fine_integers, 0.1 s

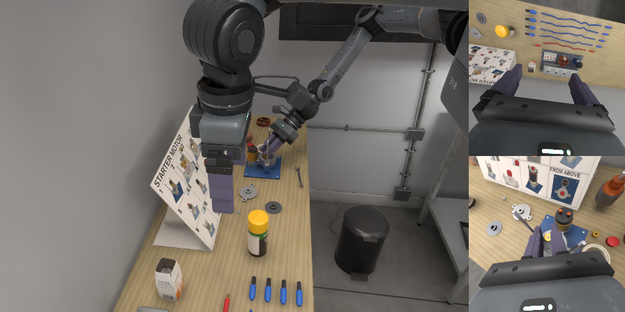R 514 -289 86, 62 45 -64, 59 -81 0, 19. L 518 322 479, 0 0 -100, 0 100 0, 94. Base. Camera 440 679 797, 15 -78 -60, -98 -17 -3
51374,-28869,8602,-25001,-8160,-11688,1917,51806,32181,47890,8,31384,6,9400,0,0,0

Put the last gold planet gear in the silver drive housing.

50309,-29704,9660,-25007,-8165,-11671,1917,51806,32153,47907,7,31384,6,9400,1,-2,0
